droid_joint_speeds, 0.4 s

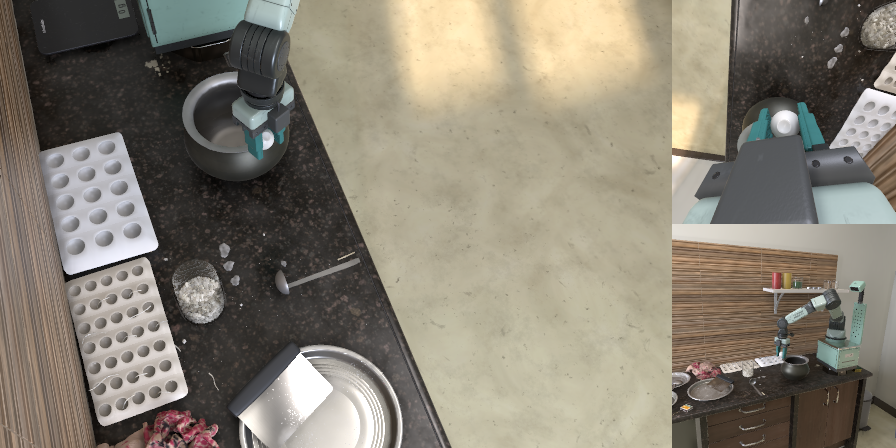R joints -45 54 -59 105 57 55 -66, 482 9 195, 2 -2 -100, 45 -89 3, 39. Camera 1192 -155 1204, -45 19 -87, 34 94 4

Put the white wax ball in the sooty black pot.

[-0.21, -0.02, -0.10, 0.47, -0.33, 0.04, -0.07, 0.70]
